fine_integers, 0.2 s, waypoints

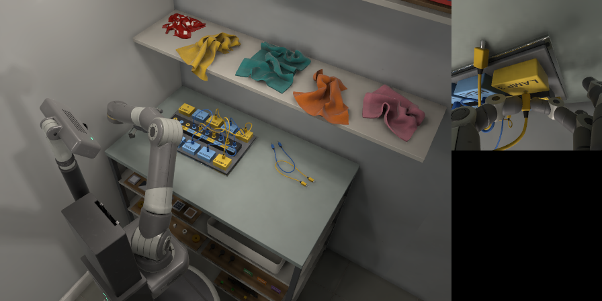R 479 485 56, 69 -13 -71, 22 97 4, 9, tips 0 -18 157, 30 95 176, 0 14 160, -30 95 176. Base. Camera -233 -691 1381, 46 48 -74, 73 -69 0
47856,48464,5566,2841,23416,-561,874,0,-1790,15741,3034,9497,17585,0,1415,16016,-3034,9486,17620,0,0,0

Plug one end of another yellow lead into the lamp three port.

47905,48402,5829,2999,24404,-409,1249,0,-1963,15678,3034,9583,17593,0,1518,15942,-3034,9572,17611,7,0,-3
